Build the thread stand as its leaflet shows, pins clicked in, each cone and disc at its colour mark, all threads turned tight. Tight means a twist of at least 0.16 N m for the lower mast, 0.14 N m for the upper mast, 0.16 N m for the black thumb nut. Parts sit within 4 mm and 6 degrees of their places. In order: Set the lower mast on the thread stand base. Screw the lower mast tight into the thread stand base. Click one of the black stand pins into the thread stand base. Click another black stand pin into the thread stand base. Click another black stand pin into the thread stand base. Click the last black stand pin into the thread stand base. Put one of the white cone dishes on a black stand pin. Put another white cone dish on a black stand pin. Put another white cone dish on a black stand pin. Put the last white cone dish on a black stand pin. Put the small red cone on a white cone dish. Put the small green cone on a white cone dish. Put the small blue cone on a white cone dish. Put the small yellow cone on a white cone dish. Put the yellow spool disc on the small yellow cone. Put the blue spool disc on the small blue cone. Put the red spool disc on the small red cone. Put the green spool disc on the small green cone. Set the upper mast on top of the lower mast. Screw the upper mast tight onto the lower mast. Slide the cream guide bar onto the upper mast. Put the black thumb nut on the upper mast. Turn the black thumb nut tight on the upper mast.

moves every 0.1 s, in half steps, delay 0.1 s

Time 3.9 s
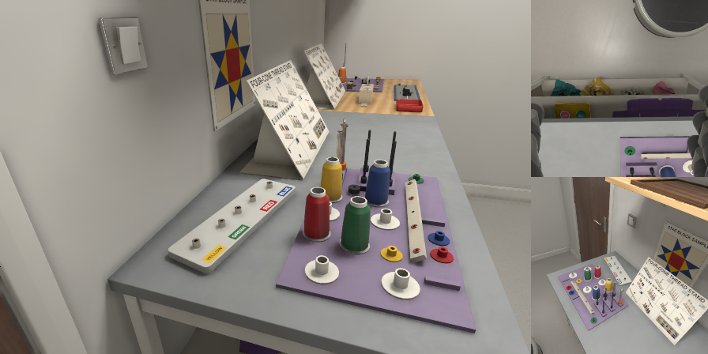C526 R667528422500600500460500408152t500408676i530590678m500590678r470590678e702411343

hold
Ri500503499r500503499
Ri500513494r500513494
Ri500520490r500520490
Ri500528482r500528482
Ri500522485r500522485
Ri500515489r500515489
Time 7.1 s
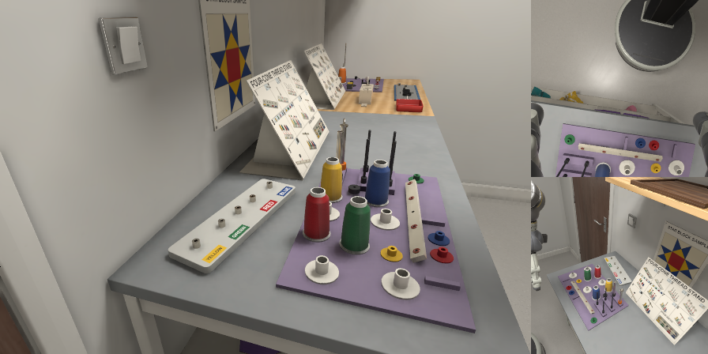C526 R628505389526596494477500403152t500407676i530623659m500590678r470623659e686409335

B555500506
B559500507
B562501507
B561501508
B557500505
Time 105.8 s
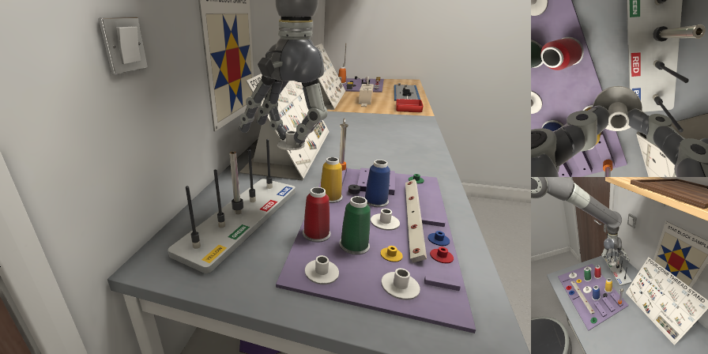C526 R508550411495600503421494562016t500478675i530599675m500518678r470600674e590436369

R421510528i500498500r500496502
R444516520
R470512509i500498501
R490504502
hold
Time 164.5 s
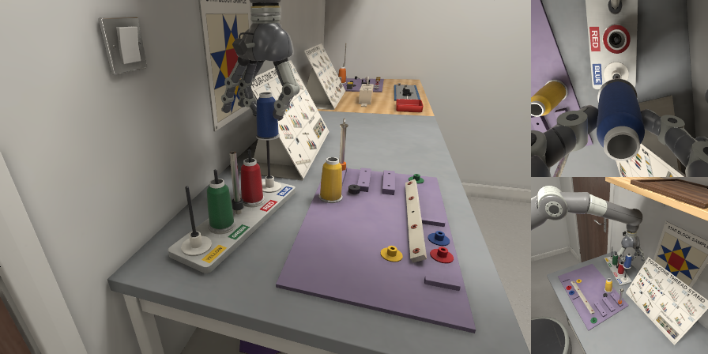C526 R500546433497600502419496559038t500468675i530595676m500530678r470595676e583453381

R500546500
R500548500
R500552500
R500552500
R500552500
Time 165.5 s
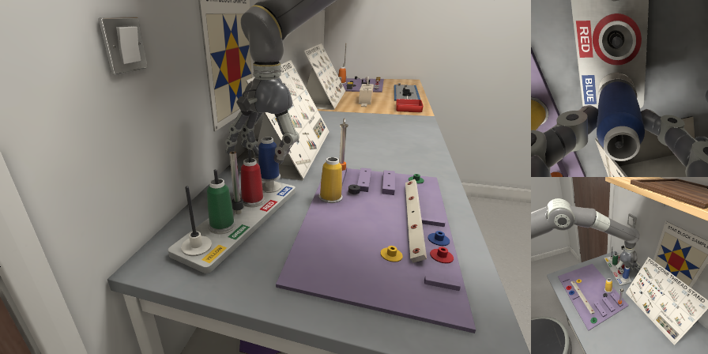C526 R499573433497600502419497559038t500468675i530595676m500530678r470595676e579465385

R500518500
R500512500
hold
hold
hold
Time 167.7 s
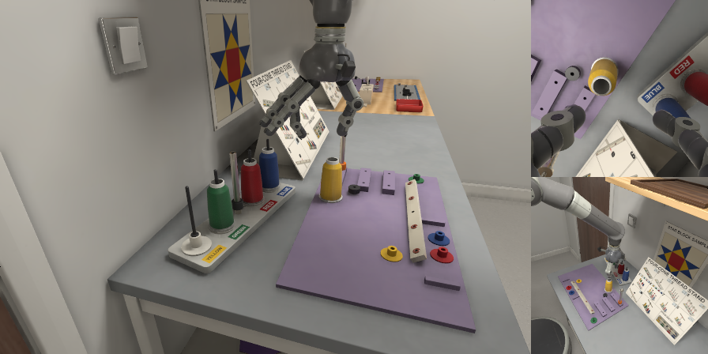C526 R532556423496600500403496478070t500452676i530624657m500546678r470624657e606433384

R520542493498482499500
R507526499
R503508499
hold
hold
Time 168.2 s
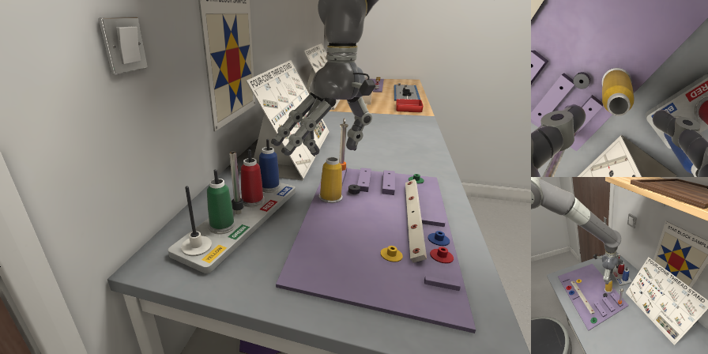C526 R536564422496600498406496467070t500452676i530624657m500546678r470624657e608434386

R500524500t500504500m500496500
R500550500t500505500m500495500
R500564500
R500564500t500505500m500495500
R501552498t500505500m500495500
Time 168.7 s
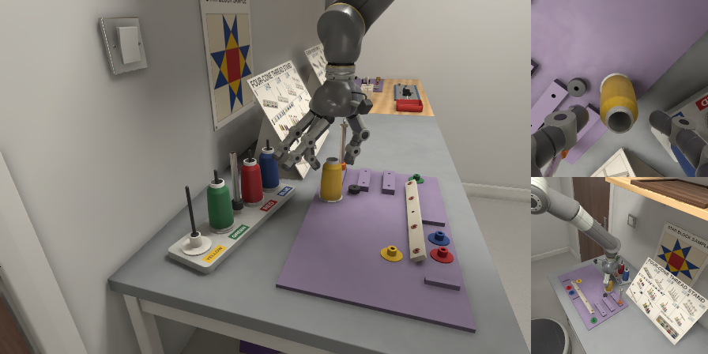C526 R536574422497600498406496467062t500456676i530625657m500542678r470624657e605439389

R500536500t500505500m500495500
R500516500t500505500m500495500
Rt500505500m500495500
R500500500t500505500m500495500
Rt500505500m500495500
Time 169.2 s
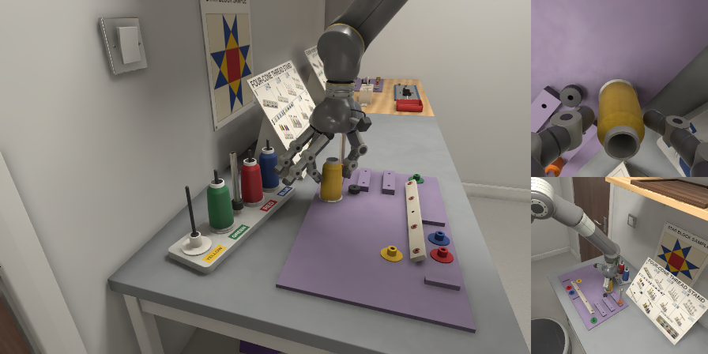C526 R536581422496600498406496467049t500462676i530625657m500535678r470624657e602443391

Rt500505500m500495500
Rt500505500m500495500
Rt500505500m500501500
Rt500504499i500498501m500493498r500499502
R500498500t500509497i500493506m500485495r500495505
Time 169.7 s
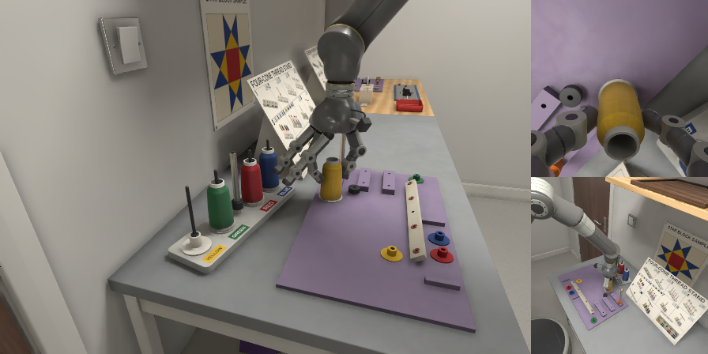C526 R536581422496600498406496467042t500467676i530624657m500532678r470624657e602443391

R500490500t500512496i500493506m500477493r500493506e503490503
R500472500i500492506r500493506e503474503
R500458500t500513497i500492506r500492506e502460501
R500450500t500513496i500492506r500492506e503454499
R500450500i500492505r500492506e503454497
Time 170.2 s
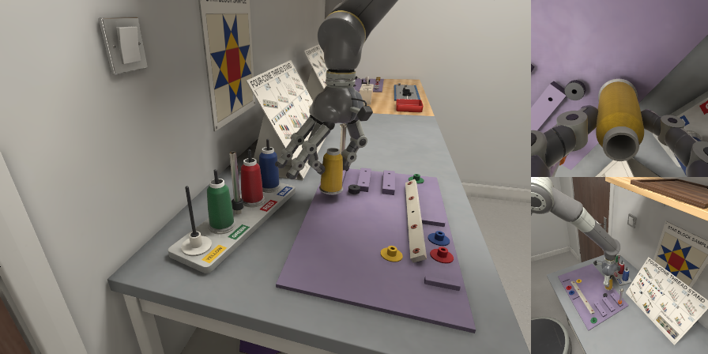C526 R536574422496600499406496467038t500468676i530614665m500530677r470615665e603438392

R502456501i500492505r500492505e501458498
R502470501i500492505r500492505e497466503
R500486500i500492505e496482505
Ri500492504r500493504
hold
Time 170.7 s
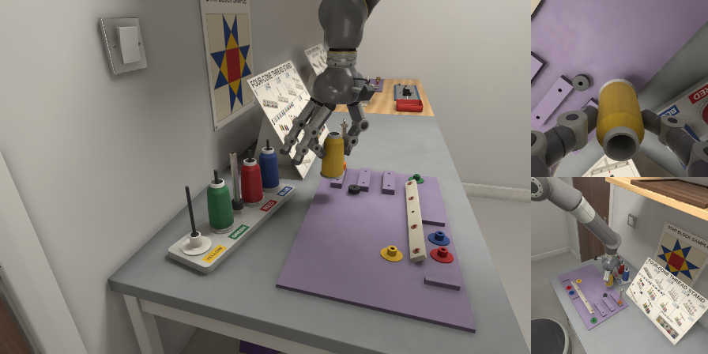C526 R536566422496600498406496467038t500468675i530602673m500530677r470604672e603428392

Ri500496502
Ri500496502r500497501
R500496500500498500500
R497478497500494500500r500498501
R490458494500490500500r500497501
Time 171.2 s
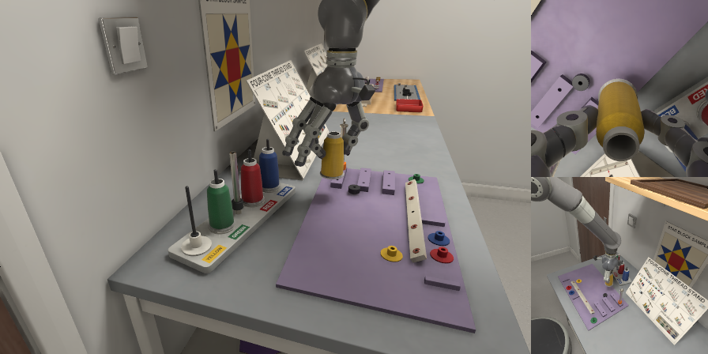C526 R536566422496600498406496466038t500468675i530595676m500530677r470598675e603428392

R469446481500480500500
R447444467500470500500
R430452455500462500500
R423464450501456498500
R422472452501454498500
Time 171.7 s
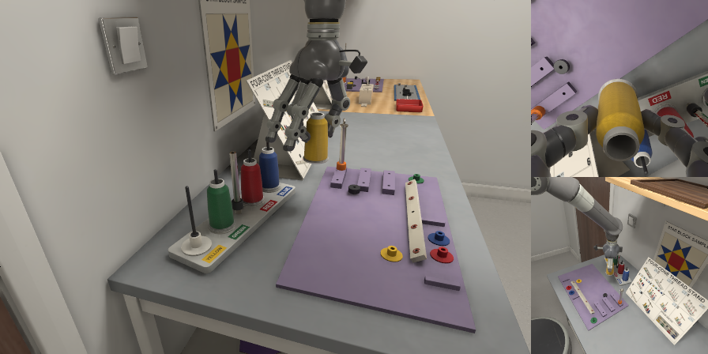C526 R524552414497600498418496443038t500468675i530595677m500530677r470595676e602425387

R421476452500452500500
R423480450499450502500
R423484450499450502500
R422486452500452500500
R421486452502450501500
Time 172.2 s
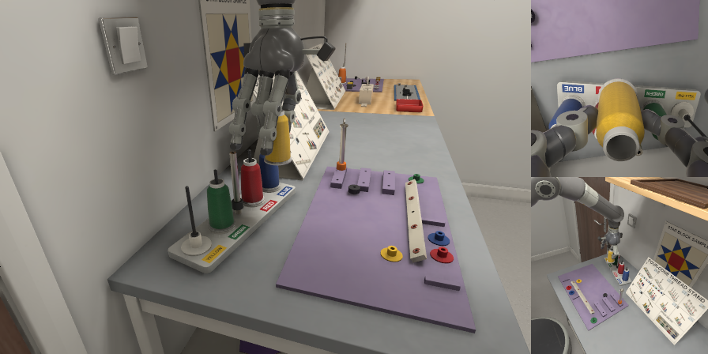C526 R502546400498600496454496411038t500468675i530595677m500530677r470595676e591432384

R423488450502450501500
R421488450500452500500
R420490449499454502500
R419492451499456502500
R424492453502462501500
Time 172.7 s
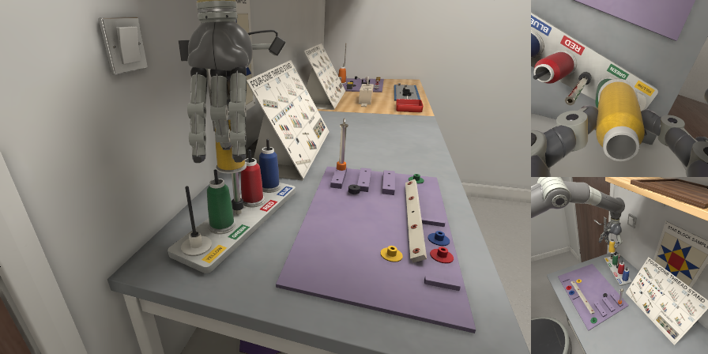C526 R480543386500600496499496400038t500468675i530595677m500530677r470595676e576444376

R430494455502468501500
R440500462501474503500
R453504472501482503500
R473502487500490500500
hold
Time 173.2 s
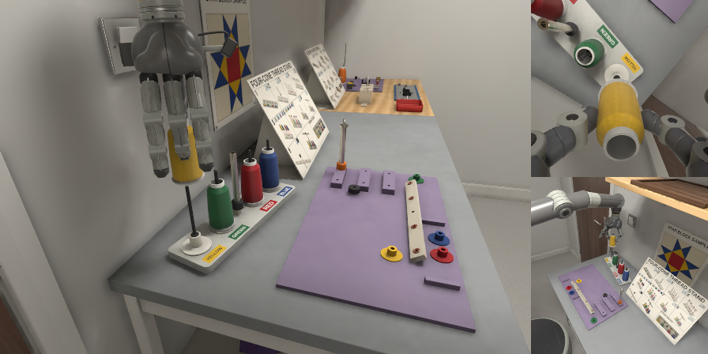C526 R464543376501600496524496403038t500468675i530595677m500530677r470595676e561463362

R498500499
R501498503501500503500
R500498500
hold
hold
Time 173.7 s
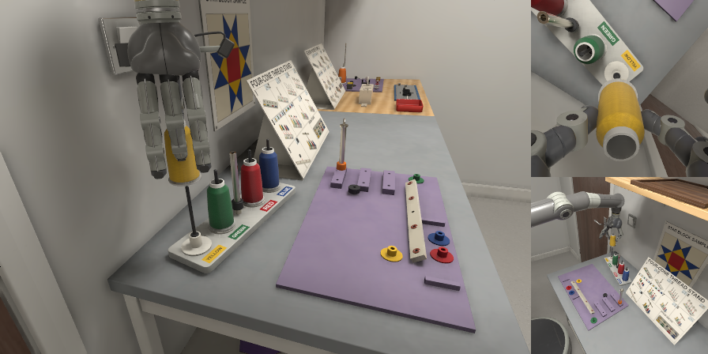C526 R464543376500600497525497403038t500468675i530595677m500530677r470595676e560466360

hold
R502514501
R502530501
R500542500
R498544499
